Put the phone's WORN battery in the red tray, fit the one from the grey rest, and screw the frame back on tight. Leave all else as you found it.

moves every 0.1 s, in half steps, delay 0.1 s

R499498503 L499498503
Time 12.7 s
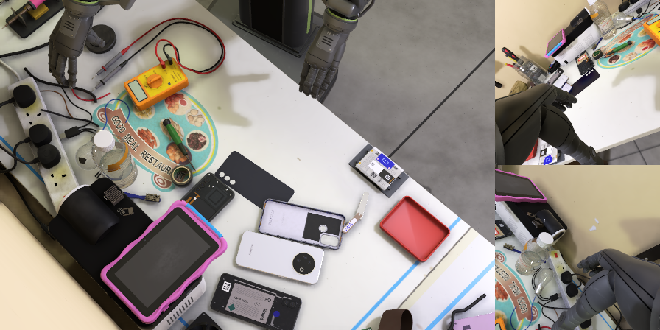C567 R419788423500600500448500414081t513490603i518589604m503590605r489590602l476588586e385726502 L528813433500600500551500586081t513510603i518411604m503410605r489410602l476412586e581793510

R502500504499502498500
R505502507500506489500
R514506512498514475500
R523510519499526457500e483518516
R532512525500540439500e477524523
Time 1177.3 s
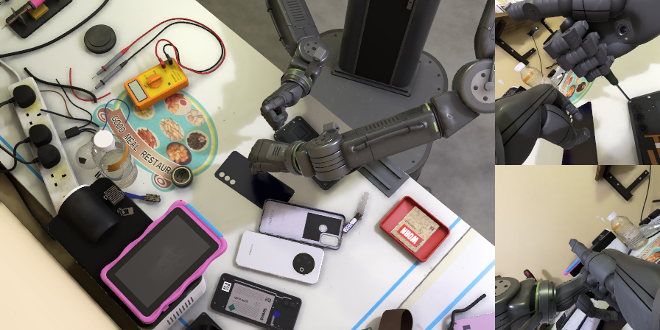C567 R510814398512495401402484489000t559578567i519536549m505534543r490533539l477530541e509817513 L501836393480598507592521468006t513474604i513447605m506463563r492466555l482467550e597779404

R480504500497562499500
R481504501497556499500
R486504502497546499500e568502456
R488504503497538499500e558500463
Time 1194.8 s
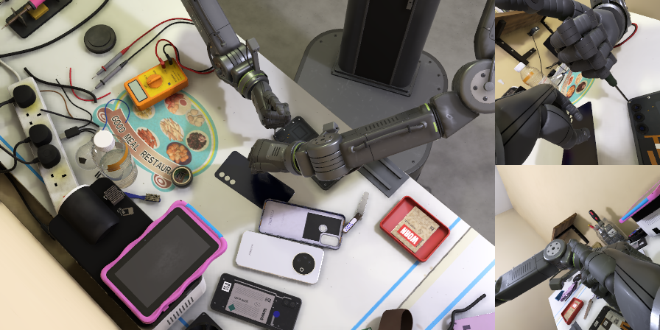C567 R520814407593494463463483409000t559578567i519536549m505534543r490533539l477530541e459789502 L501836393480598507592521468006t513474604i513447605m506463563r492466555l482467550e597779404

R496502486501554497500
R496502484501556497500
R492502486499560498500e599580554
R489502485499564498500e613578546
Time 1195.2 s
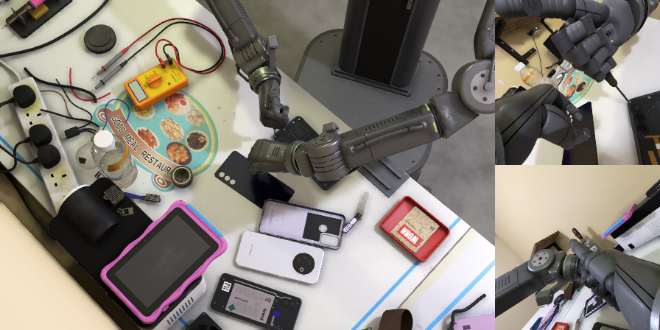C567 R518814403577494436436484425000t559578567i519536549m505534543r490533539l477530541e471801512 L501836393480598507592521468006t513474604i513447605m506463563r492466555l482467550e598779404

R488502486499566498500
R486502486499566498500
R485502489499566498500
R483504490501566497500
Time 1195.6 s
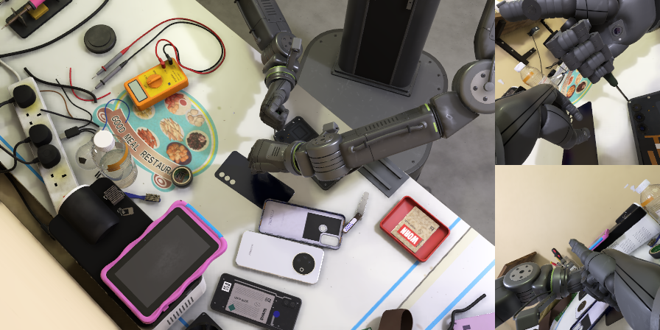C567 R515814400548494413413483453000t559578567i519536549m505534543r490533539l477530541e491812517 L501836393480598507592521468006t513474604i513447605m506463563r492466555l482467550e597779404

R482504493501566497500
R481504495501566497500e608528472
R481502497499568498500e593522459
R481502497499566498500
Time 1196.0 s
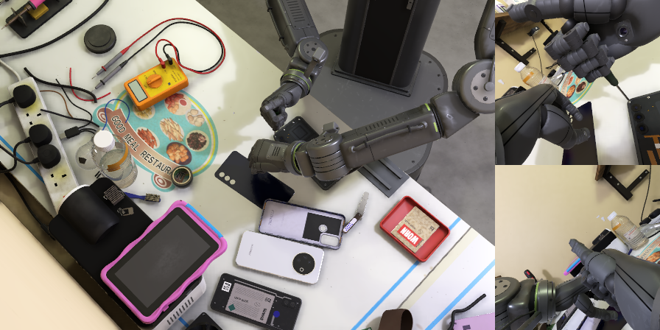C567 R510814398512494401402484489000t559578567i519536549m505534543r490533539l477530541e510817513 L501836393480598507592521468006t513474604i513447605m506463563r492466555l482467550e597779404

R482502499499562498500
R483502501499556498500
R486502502497548499500
R488502503498538501500
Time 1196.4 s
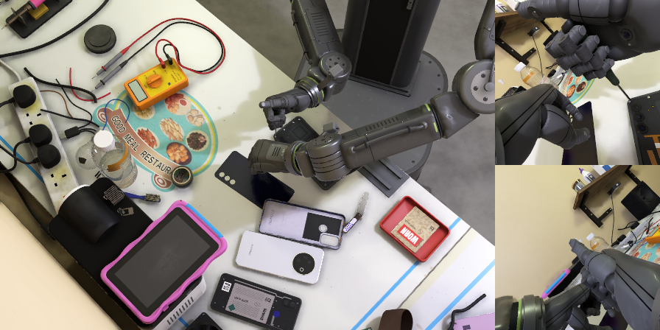C567 R506814397477494403404484524000t559578567i519536549m505534543r490533539l477530541e522819505 L501836393480598507592521468006t513474604i513447605m506463563r492466555l482467550e597779404

R492498501498524501500
R496494500
R498490501
R501486502
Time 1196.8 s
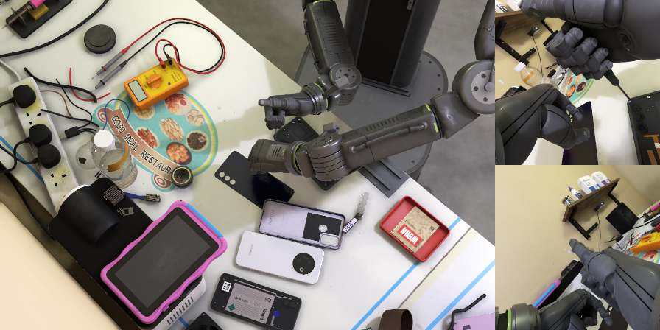C567 R504814397464494407408483536000t559578567i519536549m505534543r490533539l477530541e526818501 L501836393480598507592521468006t513474604i513447605m506463563r492466555l482467550e598779404

hold
R501494502
hold
hold
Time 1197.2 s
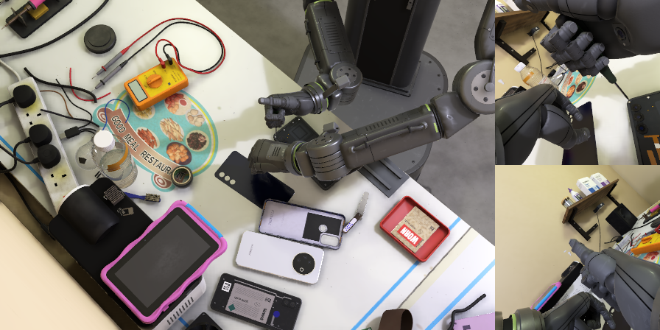C567 R504812397464494407408484537000t559578567i519536549m505534543r490533539l477530541e526818501 L501836393480598507592521468006t513474604i513447605m506463563r492466555l482467550e598779404

R513498501500458500500e436500538
R529496501500416500500e372494571
R539496510500384500500e319476587
R544496516500372500500e298452567
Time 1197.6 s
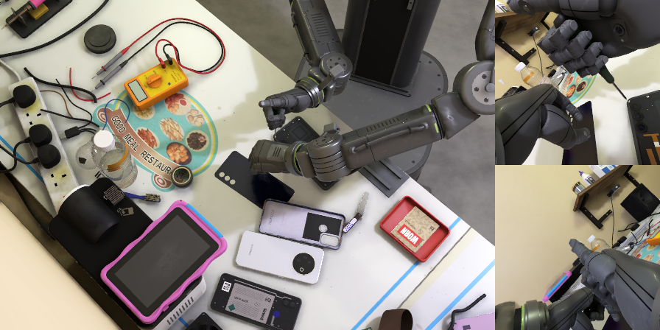C567 R509812397500493400401484501000t559578567i519536549m505534543r490533539l477530541e510818510 L501836393480598507592521468006t513474604i513447605m506463563r492466555l482467550e598779404

R543496525498368501500e286424538
R542498528500368500500e278396493
R534502535503368501500e281364442
R523506540503370503500e306342399
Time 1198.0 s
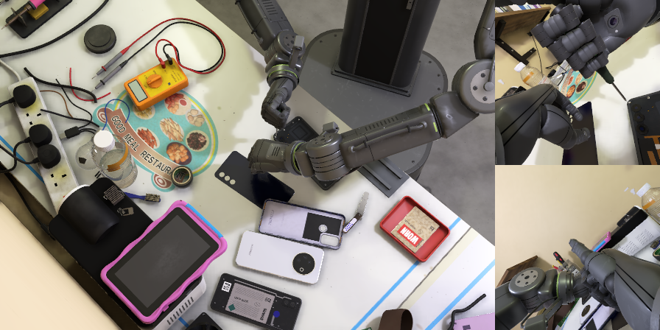C567 R519811401570491429429482432000t559578567i519536549m505534543r490533539l477530541e474803512 L501836393480598507592521468006t513474604i513447605m506463563r492466555l482467550e598779404

R506506545503370503500
R497506549504370505500
R489508550504368505500
R488510548505372507500
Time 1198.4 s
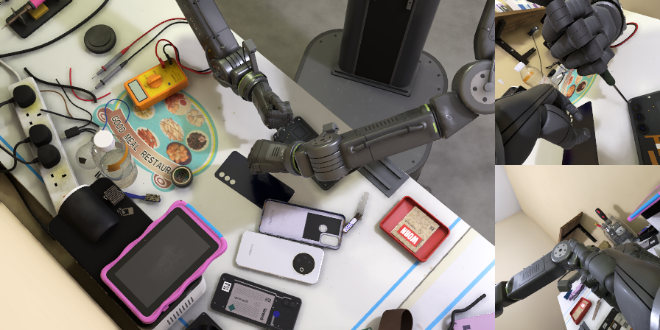C567 R521811411599491495493481402000t559578567i519536549m505534543r490533539l477530541e454780491 L501836393480598507592521468006t513474604i513447605m506463563r492466555l482467550e598779404

R489510535505406507500
hold
R498504510502480504500
R502502504
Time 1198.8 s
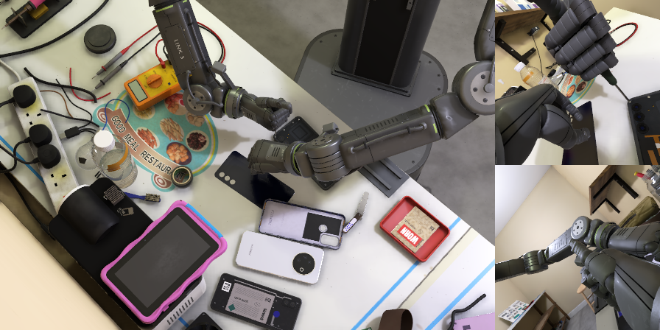C567 R519813416594493534532484407000t559578567i519536549m505534543r490533539l477530541e456777479 L501836393480598507592521468006t513474604i513447605m506463563r492466555l482467550e598779404

R503504503
R503504501
hold
hold
R500506500
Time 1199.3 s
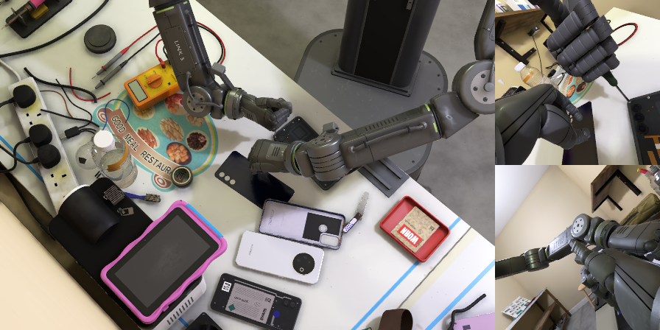C567 R519814417593493535534484407000t559578567i519536549m505534543r490533539l477530541e456777478 L501836393480598507592521468006t513474604i513447605m506463563r492466555l482467550e598779404

R500508500
R501508497500508500500
R504506494502520499500
R505506491502530499500
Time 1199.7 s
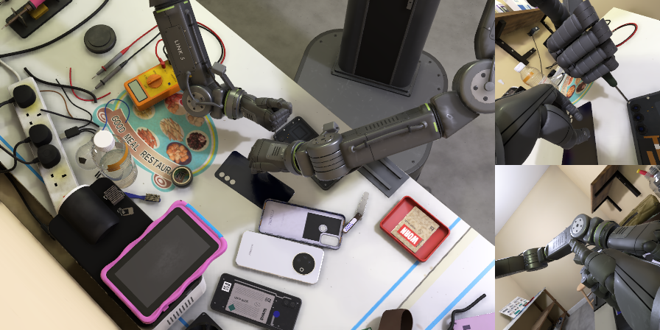C567 R519814416595494531530483406000t559578567i519536549m505534544r490533539l477530541e456777479 L501836393480598507592521468006t513474604i513447605m506463563r492466555l482467550e598779404

R504506490501538497500
R504506488501544497500
R505506485501548497500
R505506485501548497500
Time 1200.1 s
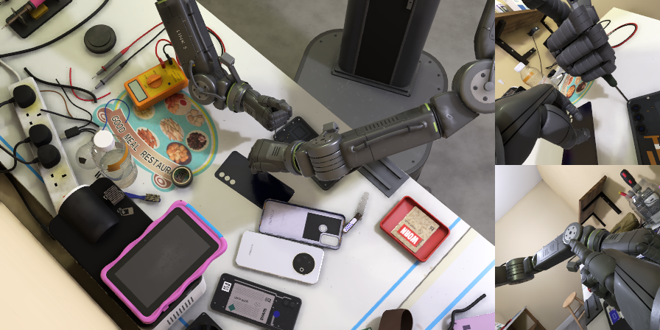C567 R520814413600494508507483402000t559578567i519536549m505534544r490533539l477530541e454779487 L501836393480598507592521468006t513474604i513447605m506463563r492466555l482467550e597779404

R503506486501548497500
R500506485501548497500
R500506485501548497500
R498506486501548497500
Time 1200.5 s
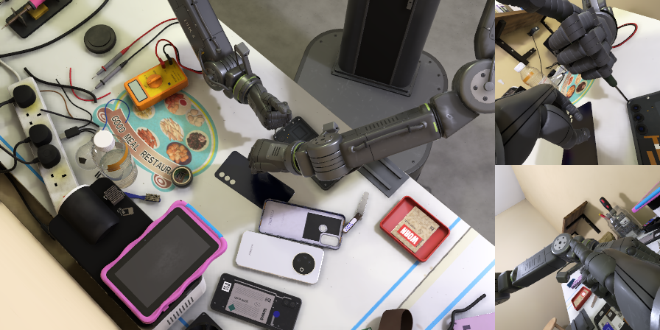C567 R520814409598494480479483404000t559578567i519536549m505534544r490533539l477530541e455783496 L501836393480598507592521468006t513474604i513447605m506463563r492466555l482467550e597779404

R498506486501548497500
R496506486501548497500e537552547
R496506486499550498500e549560549
R494506485499554498500e564568554
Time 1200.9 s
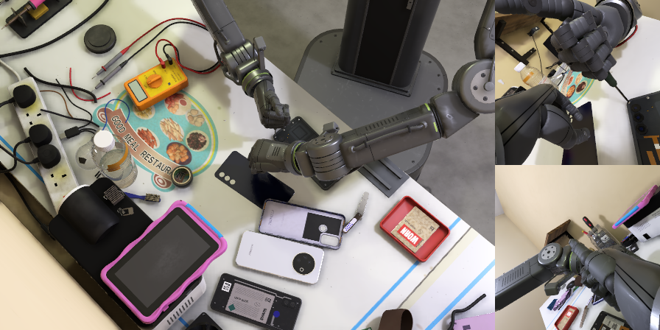C567 R520814405588494453453483413000t559578567i519536549m505534544r490533539l477530541e461791504 L501836393480598507592521468006t513474604i513447605m506463563r492466555l482467550e597779404

R494504485498558496500
R491504484498560496500
R489506485499564498500
R486506486499566498500
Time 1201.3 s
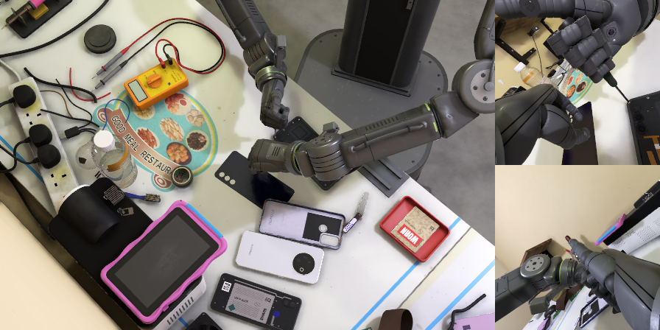C567 R517814401567494426427483434000t559578567i519536549m505534543r490533539l477530541e476804514 L501836393480598507592521468006t513474604i513447605m506463563r492466555l482467550e597779404

R484506487499566498500e623562520
R482506488499566498500e617550505
R483506490501566497500e614542491
R480506493501566497500e612536483
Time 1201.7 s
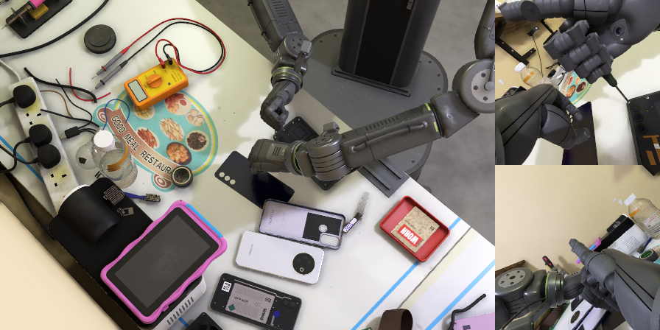C567 R513814398535494406407483466000t559578567i519536549m505534543r490533539l477530541e497814516 L501836393480598507592521468006t513474604i513447605m506463563r492466555l482467550e597779404

R481506495499566498500e607528470
R480506498497566499500e585522455
R480506498497566499500e563514443
R480506500497562499500e555510440
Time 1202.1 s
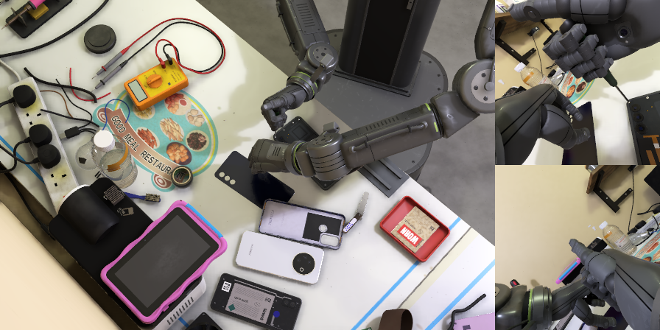C567 R509814397497494400402483504000t559578567i519536549m505534544r490533539l477530541e512818510 L501836393480598507592521468006t513474604i513447605m506463563r492466555l482467550e597779404

R481506501499556498500
R486506504499546498500
R489504505497538499500
R493500503497524499500
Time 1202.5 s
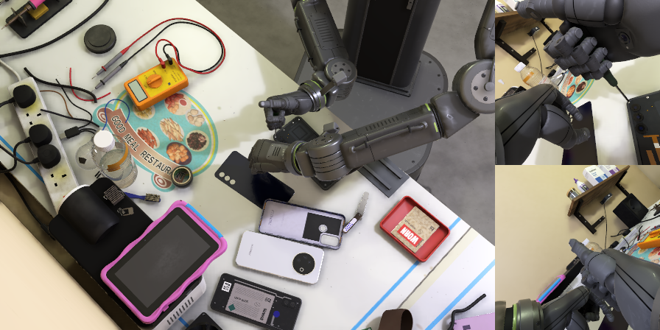C567 R505814397469495405407483532000t559578567i519536549m505534544r490533539l477530541e521819502 L501836393480598507592521468006t513474604i513447605m506463563r492466555l482467550e597779404

R496496502
R498492501
R501490502
R501490502
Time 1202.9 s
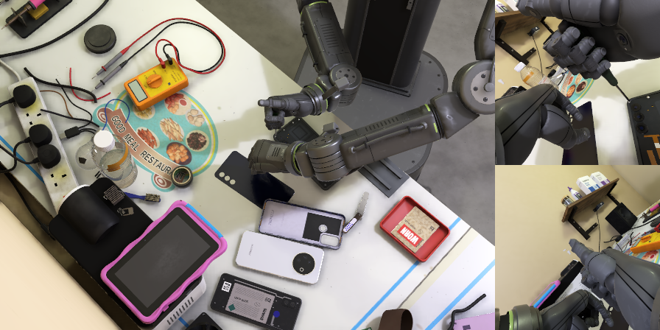C567 R504813397464494407408484537000t559578567i519536549m505534543r490533539l477530541e523819500 L501836393480598507592521468006t513474604i513447605m506463563r492466555l482467550e598779404

hold
hold
hold
R513496501498458501500e437500537
R529496501498416501500e370490568
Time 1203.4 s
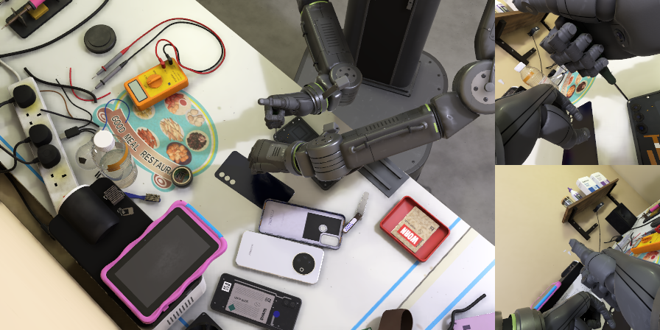C567 R504812397465494407408484536000t559578567i519536549m505534543r490533539l477530541e521819502 L501836393480598507592521468006t513474604i513447605m506463563r492466555l482467550e598779404

R539496510500384500500e318470583
R544498516500372500500
R543498525500368500500
R541498531500368500500
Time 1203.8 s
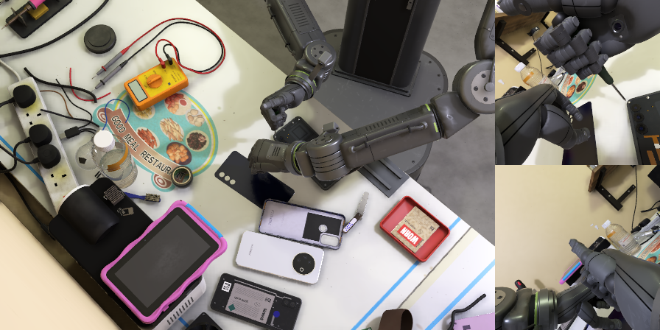C567 R512812398529492404405484473000t559578567i519536549m505534543r490533539l477530541e490812513 L501836393480598507592521468006t513474604i513447605m506463563r492466555l482467550e598779404

R533502536501368502500
R523506540503370503500
R508506544504370505500
R497506549504370505500
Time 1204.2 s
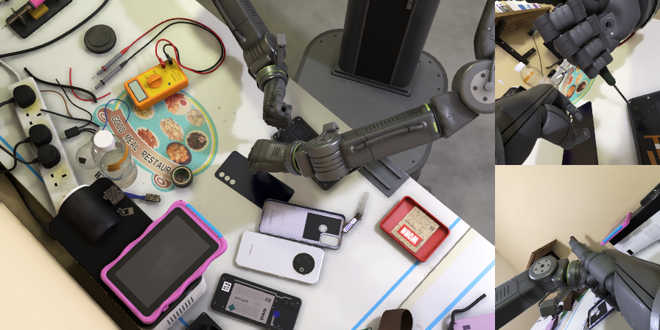C567 R521811404587490451450482415000t559578567i519536549m505534543r490533539l477530541e460789501 L501836393480598507592521468006t513474604i513447605m506463563r492466555l482467550e598779404

R489508550504368505500
R486510549505372507500
R489508535505406507500
R493506520
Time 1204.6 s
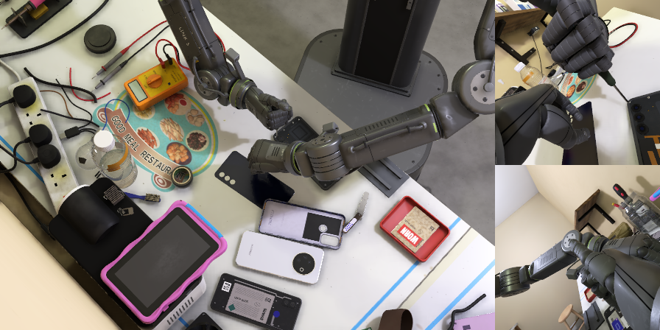C567 R520812414597491521520482404000t559578567i519536549m505534543r490533539l477530541e455777481 L501836393480598507592521468006t513474604i513447605m506463563r492466555l482467550e598779404

R499504509502480504500
R502502504
R503504501
hold
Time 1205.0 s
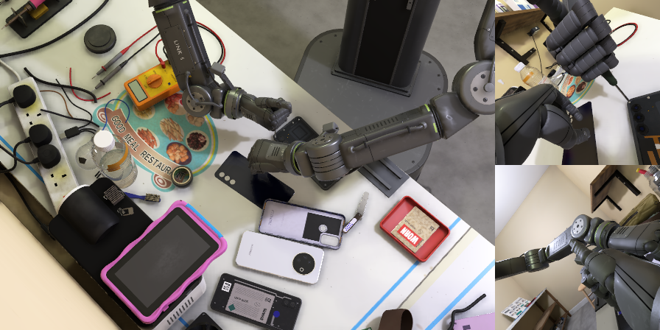C567 R519813417593493535534484407000t559578567i519536549m505534543r490533539l477530541e456777478 L501836393480598507592521468006t513474604i513447605m506463563r492466555l482467550e598779404

hold
hold
R501506502
R498508501500502500500
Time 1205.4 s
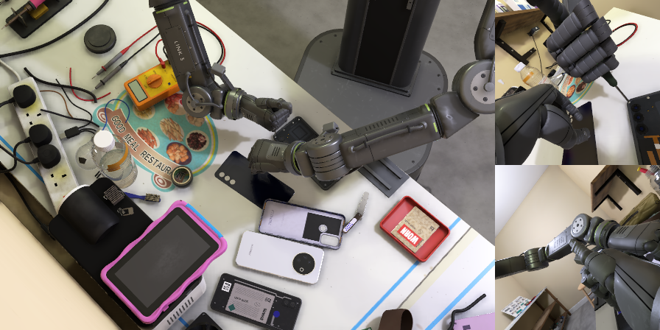C567 R519814416593494535534484407000t559578567i519536549m505534543r490533539l477530541e456777478 L501836393480598507592521468006t513474604i513447605m506463563r492466555l482467550e598779404

R501508497500510500500
R502506495502520499500
R503506492501530497500
R504506490501538497500
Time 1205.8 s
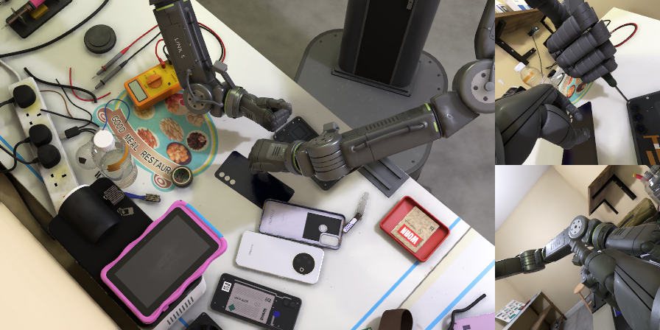C567 R519814415596494526525484405000t559578567i519536549m505534544r490533539l477530541e455777481 L501836393480598507592521468006t513474604i513447605m506463563r492466555l482467550e598779404

R505506487501544497500
R505506485501546497500
R503506486501548497500
R503506486501548497500
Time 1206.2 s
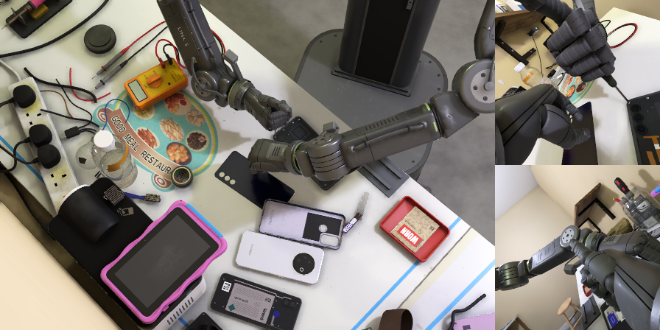C567 R520814412600494501500483401000t559578567i519536549m505534544r490533539l477530541e454780489 L501836393480598507592521468006t513474604i513447605m506463563r492466555l482467550e597779404

R500506485501548497500e510528544
R500506485501548497500e513532542
R498506486501548497500
R498506486501548497500
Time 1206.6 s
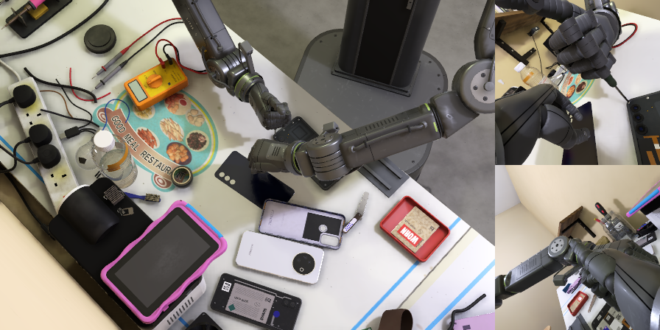C567 R520814408596494473472484405000t559578567i519536549m505534544r490533539l477530541e456784497 L501836393480598507592521468006t513474604i513447605m506463563r492466555l482467550e597779404

R496506486499548498500
R496504486499550498500
R496504486499554498500
R494504485499558498500
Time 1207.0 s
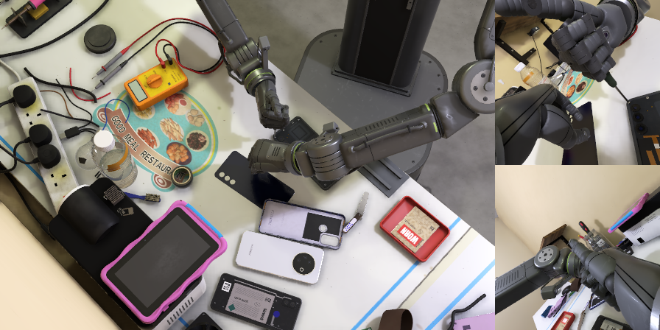C567 R519814404584494447446483417000t559578567i519536549m505534544r490533539l477530541e463793506 L501836393480598507592521468006t513474604i513447605m506463563r492466555l482467550e598779404

R491504484499560498500
R488504486499564498500
R486504486499566498500e612570533
R484504487499566498500
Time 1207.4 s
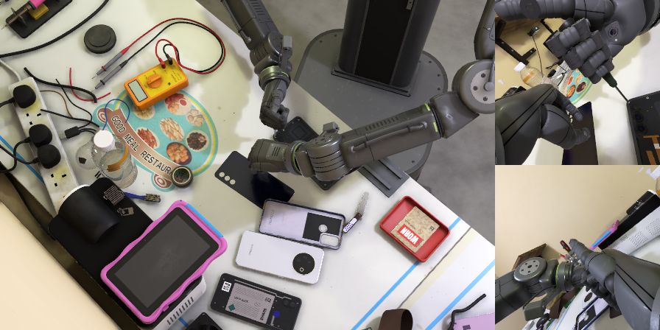C567 R516814401560494420421483442000t559578567i519536549m505534544r490533539l477530541e480806514 L501836393480598507592521468006t513474604i513447605m506463563r492466555l482467550e597779404

R485504489501566497500
R483506490501566497500
R482506493501566497500
R481506495499566498500
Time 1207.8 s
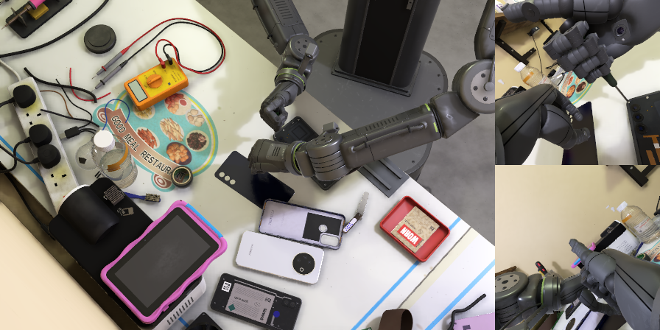C567 R512814398526494404405483475000t559578567i519536549m505534544r490533539l477530541e498815514 L501836393480598507592521468006t513474604i513447605m506463563r492466555l482467550e597779404

R481504497499566498500e596524460
R480504498499566498500e586518451
R480504500499562498500e577512446
R484504503499556498500
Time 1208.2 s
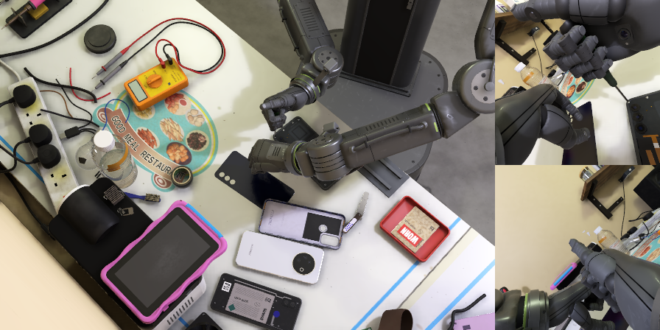C567 R507814397488494401402483512000t559578567i519536549m505534544r490533539l477530541e514818507 L501836393480598507592521468006t513474604i513447605m506463563r492466555l482467550e597779404

R486504504497548499500
R489504505497538499500
R493500503497524499500
R496496502
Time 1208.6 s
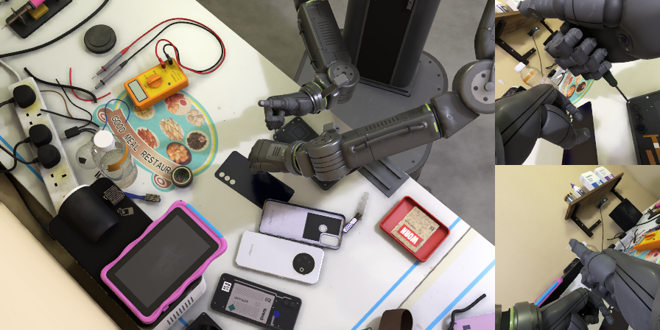C567 R504814397466494406408484535000t559578567i519536549m505534544r490533539l477530541e522819501 L501836393480598507592521468006t513474604i513447605m506463563r492466555l482467550e597779404

R498492501
R501488502
R501490502
hold
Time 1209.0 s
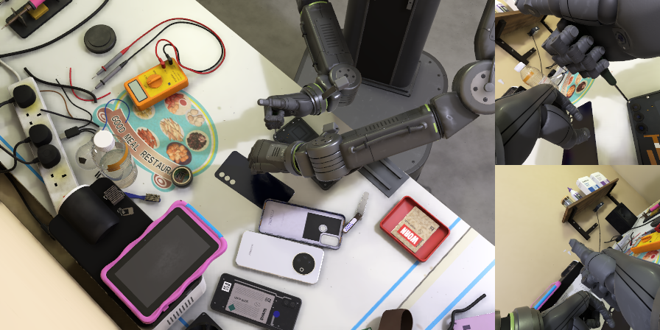C567 R504813397464493407408484537000t559578567i519536549m505534543r490533539l477530541e523819500 L501836393480598507592521468006t513474604i513447605m506463563r492466555l482467550e598779404

hold
hold
R513496501500458500500e440500538
R529494501500416500500e373490569
R541496509500384500500e320470582
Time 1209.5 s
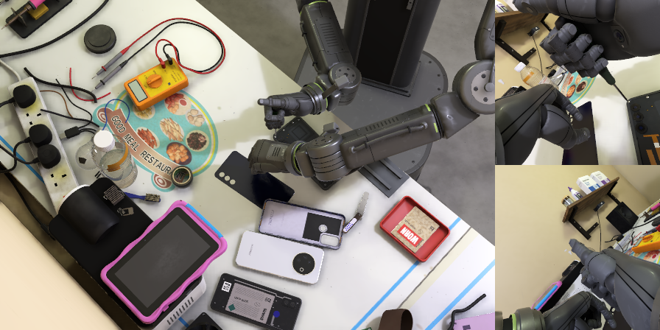C567 R505812397475493403405484526000t559578567i519536549m505534543r490533539l477530541e515818505 L501836393480598507592521468006t513474604i513447605m506463563r492466555l482467550e598779404

R544498516500372500500
R543498525500368500500
R541498531501368502500
R533502536501368502500
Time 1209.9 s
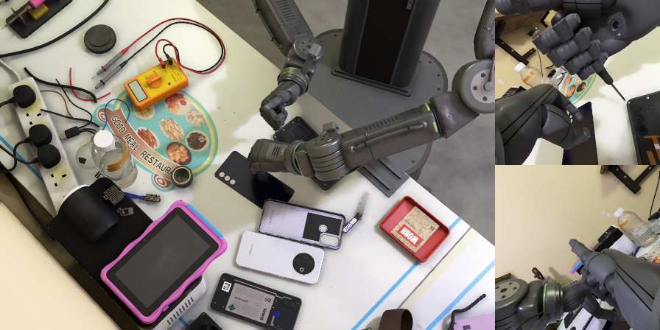C567 R515811399546491412412484455000t559578567i519536549m505534543r490533539l477530541e481807513 L501836393480598507592521468006t513474604i513447605m506463563r492466555l482467550e597779404

R521506541503370503500
R506508545503370503500
R497506549504370505500
R490508550504368505500
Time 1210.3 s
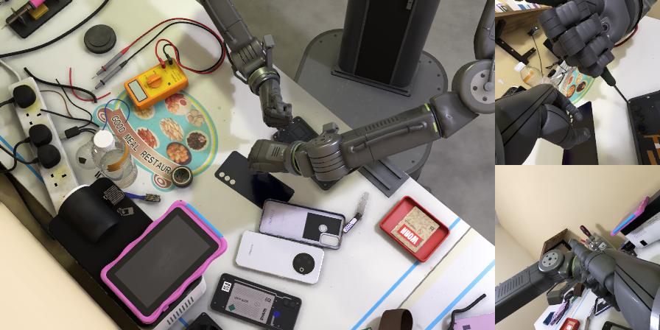C567 R521811407594490468466482408000t559578567i519536549m505534543r490533539l477530541e456784496 L501836393480598507592521468006t513474604i513447605m506463563r492466555l482467550e598779404

R488508548505372507500
R489508535505406507500
R491506521
R498504510
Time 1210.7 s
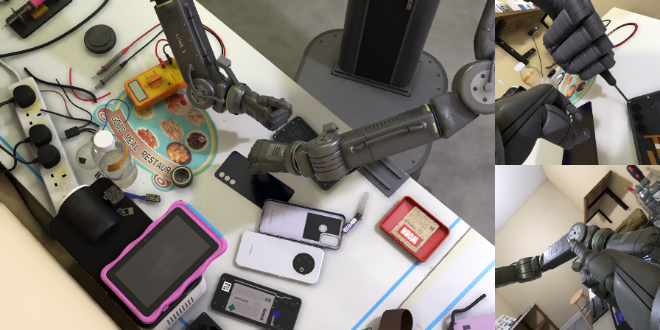C567 R519813416595492531529483406000t559578567i519536549m505534543r490533539l477530541e455777479 L501836393480598507592521468006t513474604i513447605m506463563r492466555l482467550e598779404

R502504504
R503504501
hold
R503502501
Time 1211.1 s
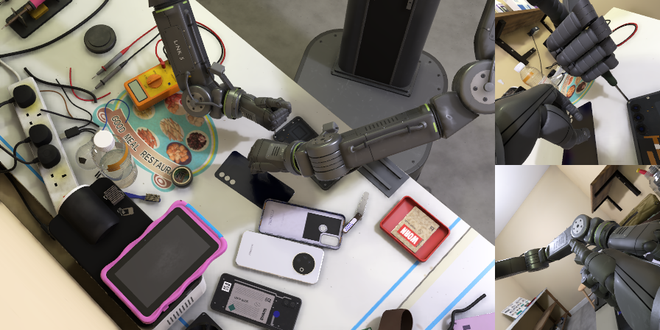C567 R519814416593493535533484407000t559578567i519536549m505534543r490533539l477530541e456777478 L501836393480598507592521468006t513474604i513447605m506463563r492466555l482467550e598779404

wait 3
R500502500
hold
R500504500
R500508500
R501508497500508500500
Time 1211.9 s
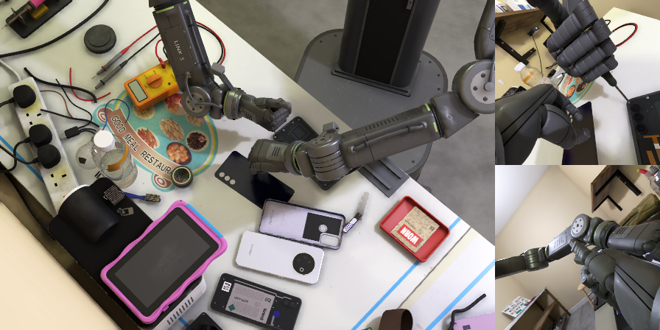C567 R519814416593494535534483407000t559578567i519536549m505534544r490533539l477530541e456777478 L501836393480598507592521468006t513474604i513447605m506463563r492466555l482467550e598779404

R504506494500520500500
R505506491502530499500
R504506490501538497500
R504506488501544497500
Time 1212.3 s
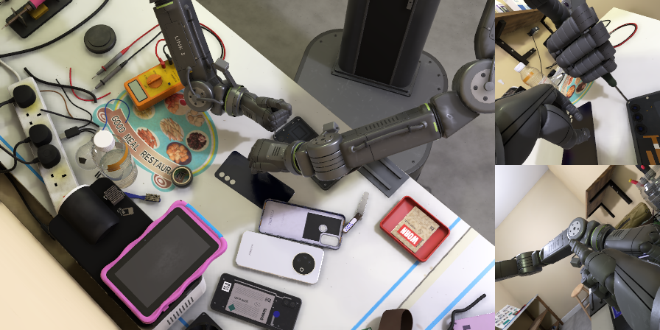C567 R519814415598495521520483403000t559578567i519536549m505534544r490533539l477530541e455777483 L501836393480598507592521468006t513474604i513447605m506463563r492466555l482467550e597779404

R505506485501548497500
R505506485501548497500
R503506486501548497500
R500506485501548497500e510528544
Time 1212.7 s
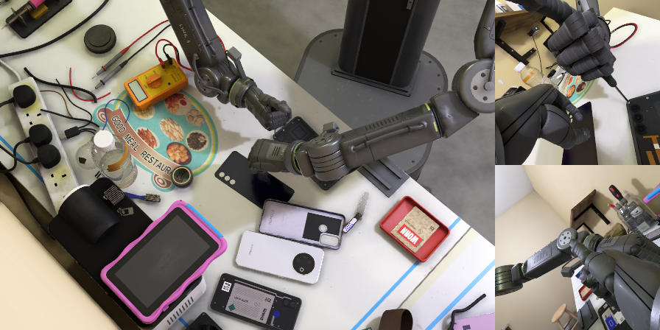C567 R520814411600495494493483402000t559578567i519536549m505534544r490533539l477530541e454781491 L501836393480598507592521468006t513474604i513447605m506463563r492466555l482467550e597779404

R500506485501548497500
R498506486501548497500
R498506486501548497500
R496506486499548498500
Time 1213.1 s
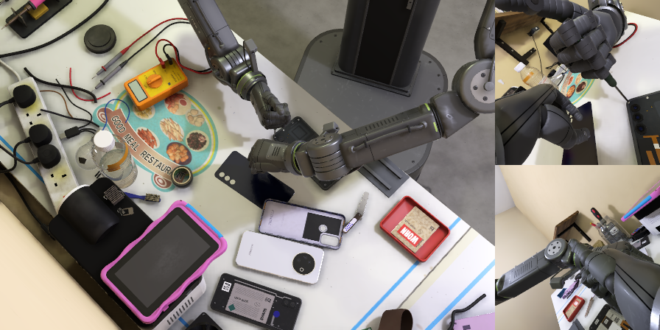C567 R520814407594494466466484408000t559578567i519536549m505534544r490533539l477530541e457786499 L501836393480598507592521468006t513474604i513447605m506463563r492466555l482467550e597779404

R496506486499550498500
R494506485499554498500
R494504485498558496500e577574554
R489504485498560496500
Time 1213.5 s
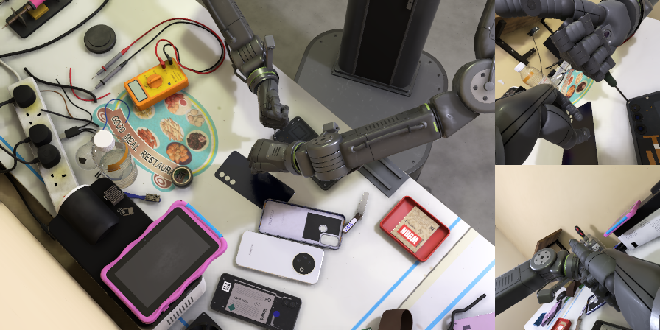C567 R518814403579494439439483422000t559578567i519536549m505534544r490533539l477530541e467797509 L501836393480598507592521468006t513474604i513447605m506463563r492466555l482467550e597779404

R489506485499562498500
R488506486499564498500
R484506487499566498500
R483506490499566498500
